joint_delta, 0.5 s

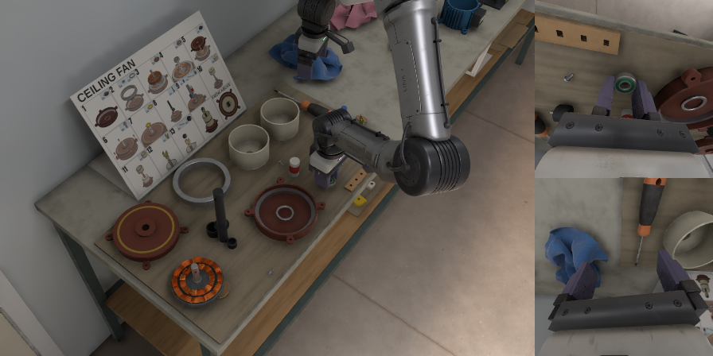R joints -41 9 -46 133 -23 -97 80, 60 -56 137, 0 0 -100, 67 74 0, 94. L joints 8 58 -83 122 14 -66 25, 129 256 39, 0 0 -100, 83 56 0, 30. Torso joints 561. Base. Camera 525 1046 1105, -18 -60 -78, -96 29 0

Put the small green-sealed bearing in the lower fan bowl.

L593548548504654503403470 B500500500
